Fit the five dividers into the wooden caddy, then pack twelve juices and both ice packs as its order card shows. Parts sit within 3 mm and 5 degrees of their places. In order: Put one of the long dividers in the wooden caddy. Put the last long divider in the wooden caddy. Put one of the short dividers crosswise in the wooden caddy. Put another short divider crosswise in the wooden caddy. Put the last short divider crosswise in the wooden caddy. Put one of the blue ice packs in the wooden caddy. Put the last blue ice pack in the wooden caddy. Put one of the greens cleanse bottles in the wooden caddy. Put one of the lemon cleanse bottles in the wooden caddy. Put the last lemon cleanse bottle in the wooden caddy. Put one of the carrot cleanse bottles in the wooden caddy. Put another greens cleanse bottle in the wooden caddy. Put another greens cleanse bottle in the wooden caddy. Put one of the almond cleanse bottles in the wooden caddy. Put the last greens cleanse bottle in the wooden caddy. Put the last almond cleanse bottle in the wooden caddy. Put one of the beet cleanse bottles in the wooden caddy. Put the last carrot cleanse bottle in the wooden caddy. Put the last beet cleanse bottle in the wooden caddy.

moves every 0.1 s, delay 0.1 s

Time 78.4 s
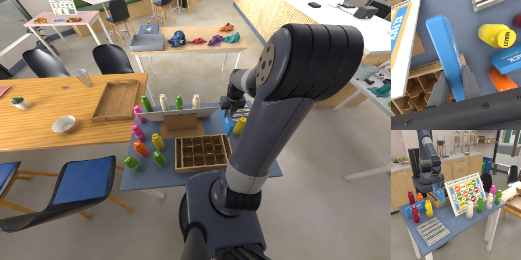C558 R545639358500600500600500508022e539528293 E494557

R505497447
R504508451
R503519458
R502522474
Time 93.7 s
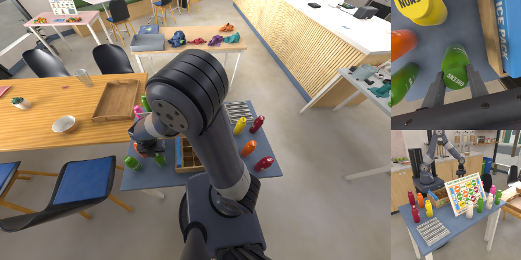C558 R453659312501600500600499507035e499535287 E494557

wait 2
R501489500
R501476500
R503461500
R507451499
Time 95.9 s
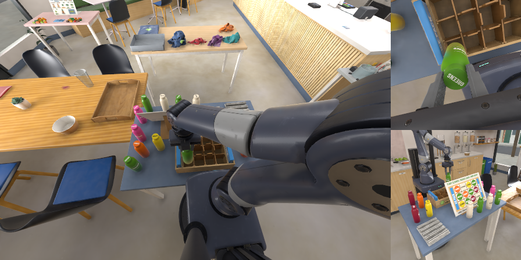C558 R492632309501600500600499507035e541524262 E494557

R501517499
R501524500
R501527500
R501527500
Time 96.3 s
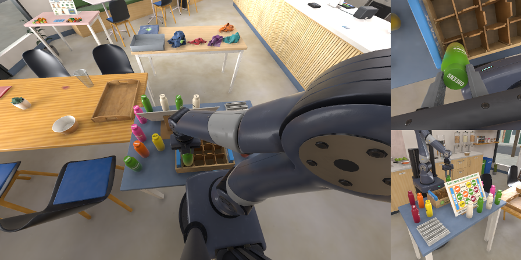C558 R492642309501600500600499507035e535524268 E494557

R501526499
R501525499
R501521500
R501516500
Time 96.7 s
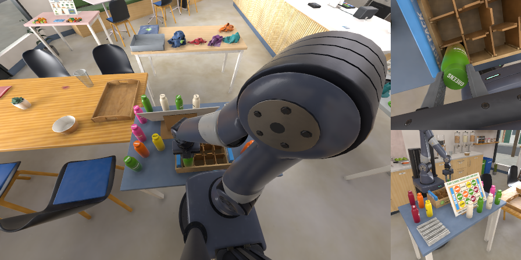C558 R492653309501600500600499507035e528525275 E494557

R501511500
R501507500500500500514
hold
hold
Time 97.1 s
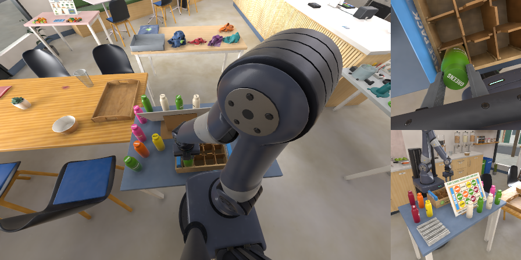C558 R492657309501600500600499507045e523526280 E494557

hold
hold
hold
R501489500
R501477500
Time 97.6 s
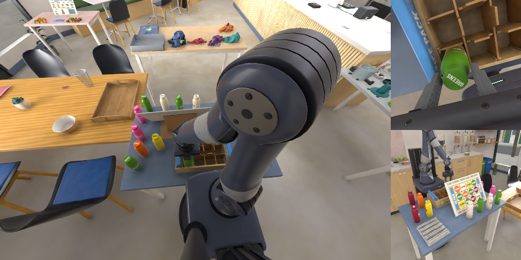C558 R492656309501600500600499507049e525526278 E494557

R506465504500500500503
R514459510
R527469519
R537482527
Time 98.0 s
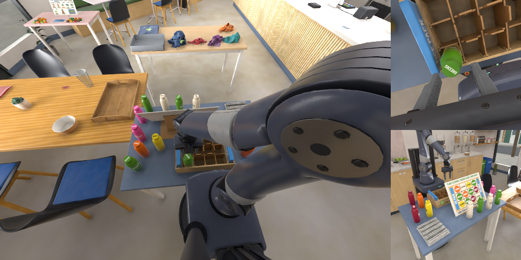C558 R498641313500600500600500507052e537524267 E494557

R542494532
R543501532
R545504533
R545505532
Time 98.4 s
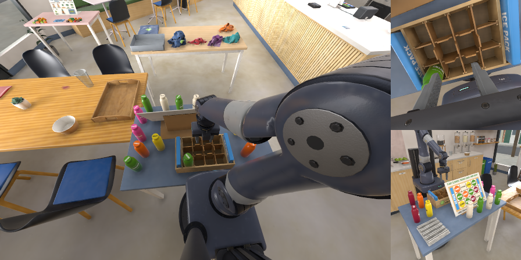C558 R514639325500600499600500507052e536524267 E494557

R545506532
R545506532
R545505533
R545505532
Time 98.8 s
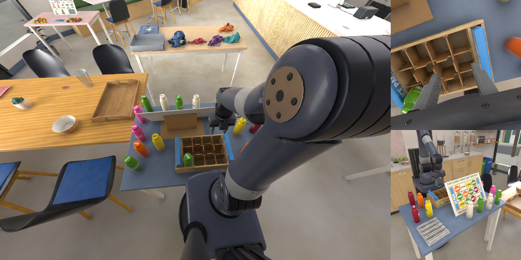C558 R532641339500600499600500507052e536525277 E494557

R545506532
R544506532
R544506532
R544506532
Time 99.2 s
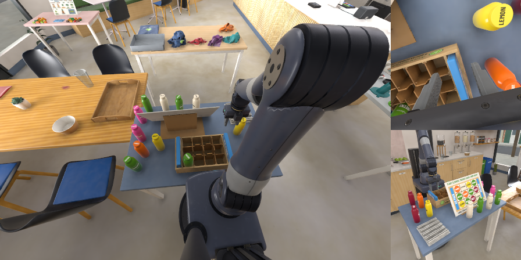C558 R553644354500600499600500507052e542528294 E494557

R544506532500500500500
R542506530
R533504523
R521503514
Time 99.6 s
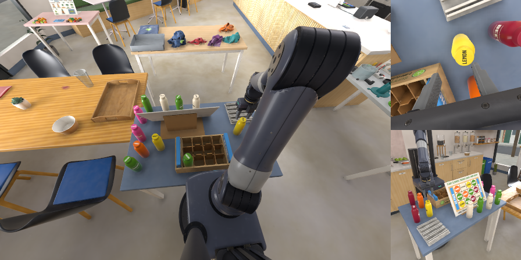C558 R569646365499600499600501507052e548533303 E494557

R510501506
R503500502
hold
hold
hold
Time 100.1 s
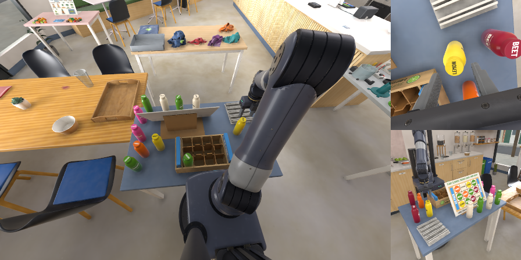C558 R572646368500600499600500507052e551535307 E494557

hold
R499500499
hold
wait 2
R498509498
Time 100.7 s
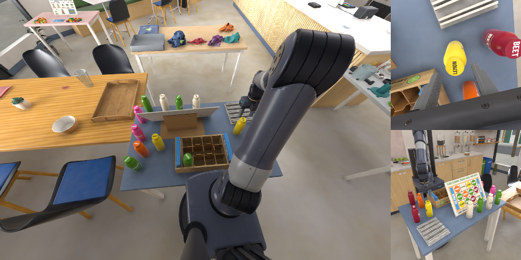C558 R572646368500600499600500507052e551535307 E494557

R497519496
R498525496
R499523498
R500518499
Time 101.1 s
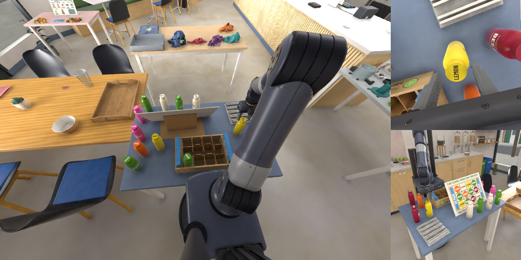C558 R571656367500600499600500507052e552538311 E494557

R500511500
hold
R500501499
hold
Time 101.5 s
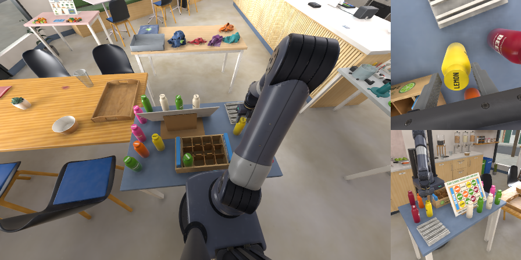C558 R571659367500600499600500507052e553539313 E494557

hold
R500499499500500500460
R500499500500500500460
R500499500500500500460
R500500499500500500460
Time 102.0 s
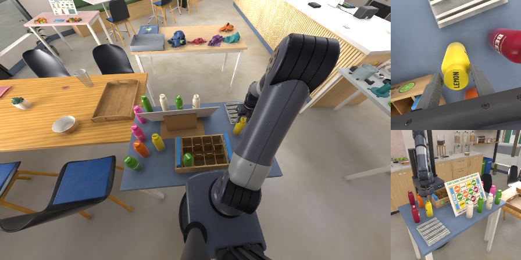C558 R571659367500600499600500507038e553539313 E494557

R500500499500500500464
hold
hold
hold
R500489499
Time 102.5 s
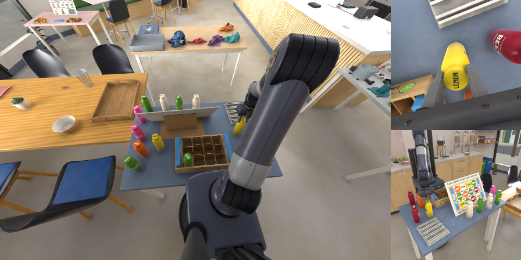C558 R571659367500600499600500507035e553539313 E494557

R500477499
R499461499
R495451496
R487450489
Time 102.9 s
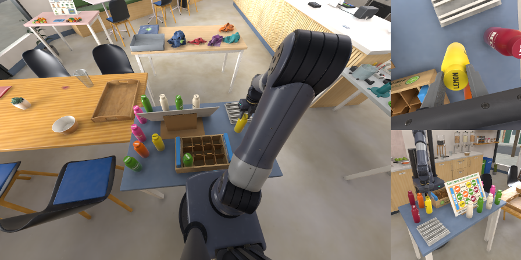C558 R570644366500600499600500507035e549533304 E494557

R479456481
R471466474
R466474469
R463481466
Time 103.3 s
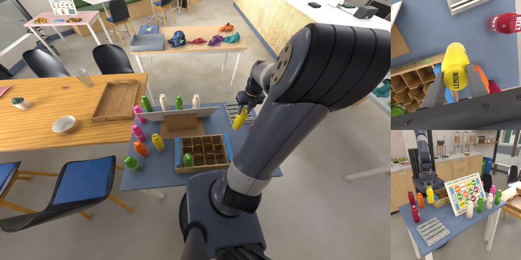C558 R559629356500600499600500507035e542526287 E494557

R461487465500500500500
R460491465
R460492464
R460493465
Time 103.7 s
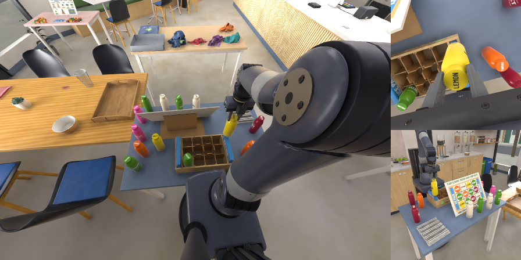C558 R544624343501600499600499507035e537524273 E494557

R460494465
R460494465
R460494464
R460495465
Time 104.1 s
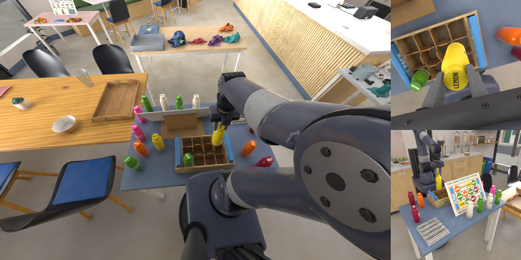C558 R527622328501600499600499507035e538525256 E494557

R460499465
R463511468
R469521473
R480523483
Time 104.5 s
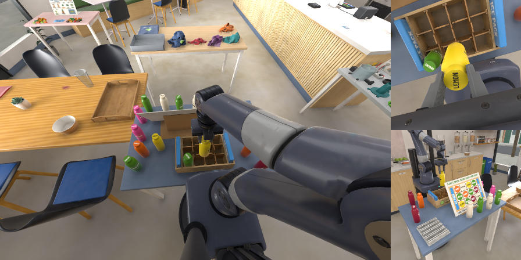C558 R509626312501600500600499507035e547526250 E494557

R491520493
R498511498
R500503500
hold
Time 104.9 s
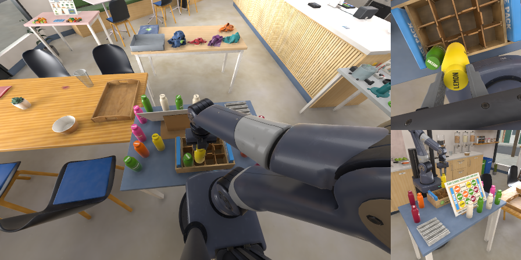C558 R507632310500600499600500507035e546525253 E494557

hold
R501499500
hold
R502500501
hold
R501499500
hold
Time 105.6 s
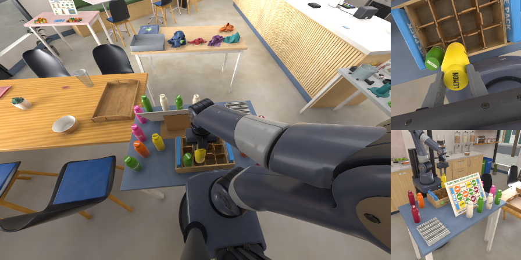C558 R507632310500600499600500507035e545525253 E494557

hold
R500504500
R499510500
R499517500
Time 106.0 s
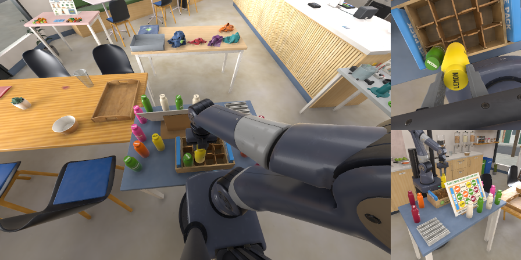C558 R507632310500600499600500507035e545525254 E494557

R500523500
R501527500
R501528500
R501526500
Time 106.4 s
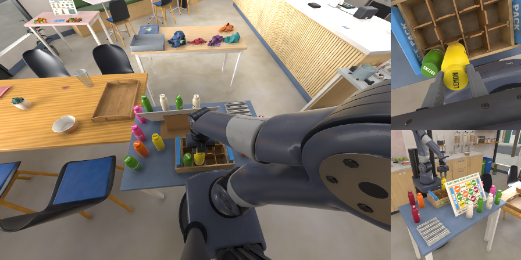C558 R507642310501600499600500507035e540524262 E494557

R501524499
R501521500
R501517500
R501511500
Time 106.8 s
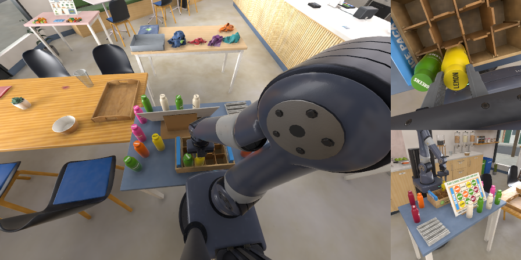C558 R507655310501600499600500507035e531525275 E494557

R500506499500500500514
hold
R501500500
hold
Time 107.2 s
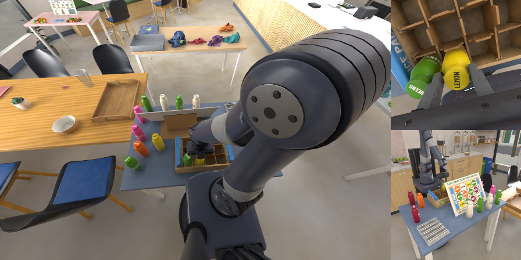C558 R507657310501600499600499507049e530525277 E494557

hold
hold
R501489500
R500478500
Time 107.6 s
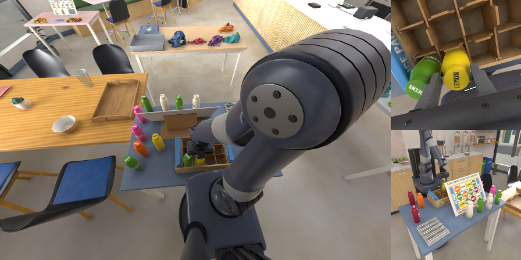C558 R507657310501600499600499507049e530525277 E494557

R501472500
R501473500
R501483500
R500494500
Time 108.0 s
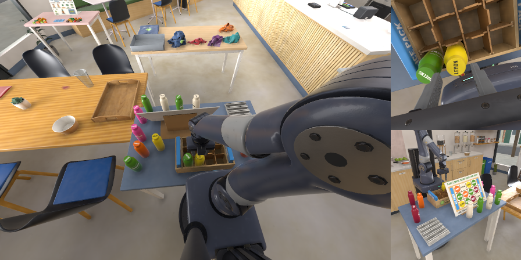C558 R507645310500600499600500507049e538524264 E494557

hold
hold
B500501500
B500508500
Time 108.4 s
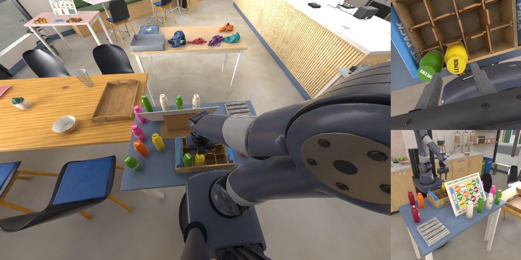C558 R507645310501600499600500507049e538524264 E494557

B500520500
B501535500
B501547499
B501554499
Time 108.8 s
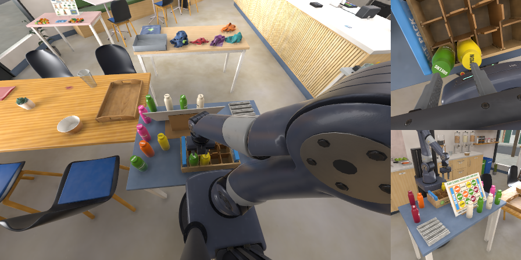C558 R506645310500600499600500507049e540524264 E494557

B501559500
B501559500
B501555499
B500547499
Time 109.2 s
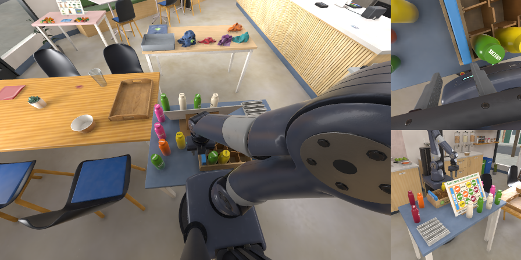C558 R507645310501600499600499507049e542524264 E494557

B500536500
B500522500
hold
hold
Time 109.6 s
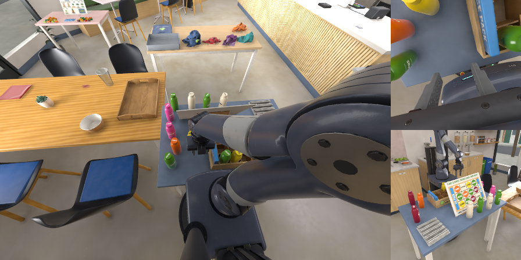C558 R507645310501600499600499507049e539524264 E494557

hold
hold
R496500511500500500503
R494501523
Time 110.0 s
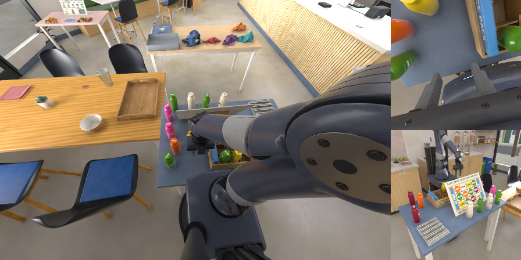C558 R507645311501600499600499507049e538524264 E494557

R489502538
R485502547
R484502552
R485501550
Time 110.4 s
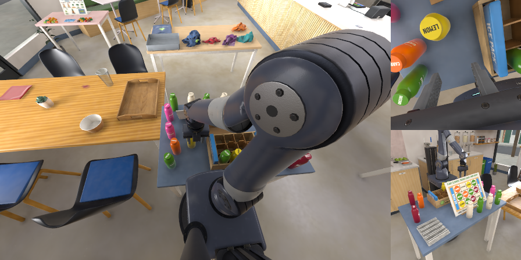C558 R500646330501600499600500507052e528526281 E494557

R488501539
R492501526
R497500512
hold
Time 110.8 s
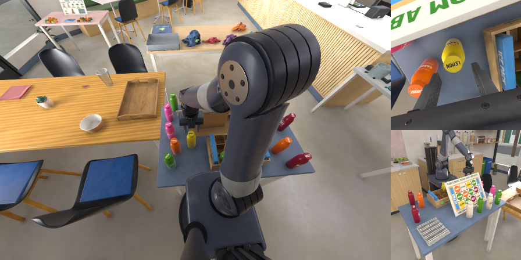C558 R496646343501600499600500507052e524528290 E494557

hold
hold
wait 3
R501499499
hold
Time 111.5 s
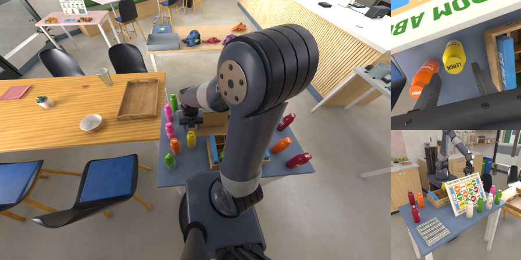C558 R496646343501600499600500507052e524528291 E494557

hold
hold
R498510499
R497520499
